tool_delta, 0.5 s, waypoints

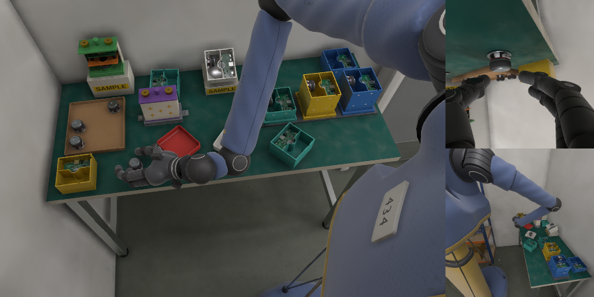R -293 920 505, -85 44 28, -40 -19 -90, 58, tips 0 -64 177, 15 7 171, -15 27 178. Base. Camera 980, -1 85 52, 100 1 0

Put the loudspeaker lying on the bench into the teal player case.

R509498504499500500495t500500500i500490497m500500500
